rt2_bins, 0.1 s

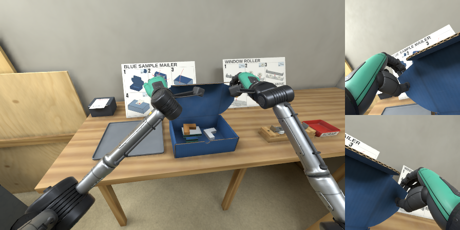R 725 -201 201, 69 15 -71, 72 -5 69, 24, tips 15 27 124, 21 67 125, 4 66 125, -12 65 122, -27 70 109. L 656 101 202, 69 15 -71, -63 -36 -69, 20, tips 15 -28 125, 24 -62 126, 6 -64 125, -10 -40 67, -21 -39 60. Base. Head 5 24. Camera 160 8 423, 84 8 -54, 9 -100 -1

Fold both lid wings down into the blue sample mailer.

0 128 128 127 128 128 128 212 128 129 128 128 127 128 128 127 128 128 126 128 128 127 128 128 128 127 128 128 128 227 128 127 128 128 129 128 128 129 128 128 128 128 128 128 128 128 128 128 128 128
